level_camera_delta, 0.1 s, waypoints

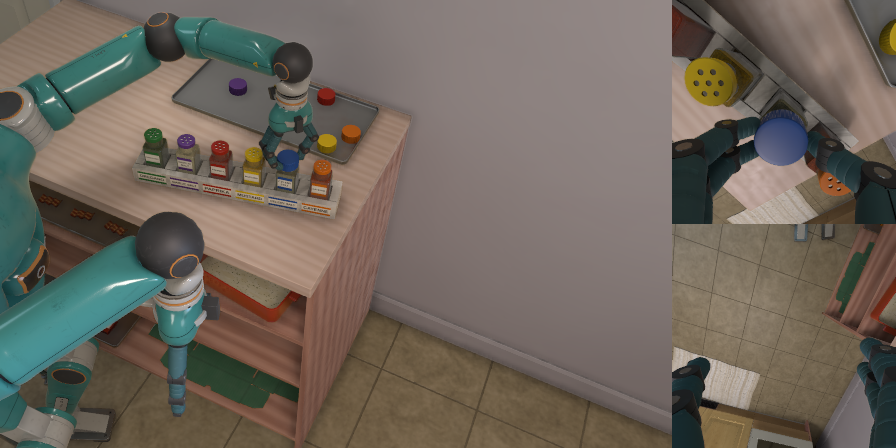R -133 797 440, 0 100 0, 5 0 100, 126, tips 0 -75 146, 12 74 147, -12 74 147. L -21 947 986, 0 100 0, 89 0 46, 36, tips 0 25 145, 12 -28 147, -12 -27 146. Base. Camera 1947, 6 76 65, 100 -8 0

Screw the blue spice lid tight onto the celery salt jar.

R500500500 L500502500500555500486t500480493i500516496m500515496 B500500500
